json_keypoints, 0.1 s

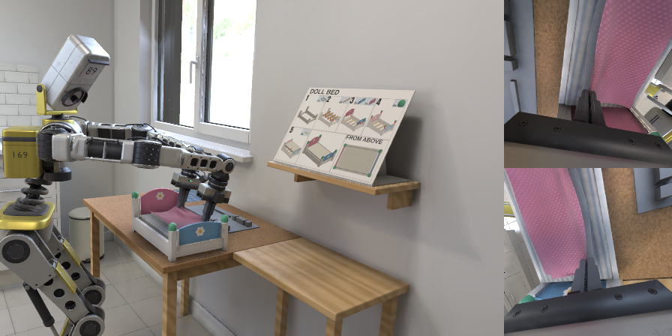R 536 -234 104, -26 9 -96, 93 30 -22, 2. L 476 -49 104, -23 0 -97, -93 -30 22, 2. Base. Camera 215 -1614 547, 33 93 -18, 95 -32 6
{"right": {"points": [566.8, -244.7, 219.2, 525.7, -237.5, 106.1, 546.3, -230.9, 101.2]}, "left": {"points": [504.2, -48.8, 220.4, 466.0, -52.1, 106.1, 486.4, -45.5, 101.2]}, "base": [0.0, 0.0, 0.000]}

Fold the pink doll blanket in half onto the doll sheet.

{"right": {"points": [567.5, -244.3, 218.7, 527.2, -237.3, 105.4, 545.8, -231.4, 101.0]}, "left": {"points": [505.6, -48.1, 219.2, 467.4, -51.5, 105.0, 486.3, -45.3, 100.3]}}
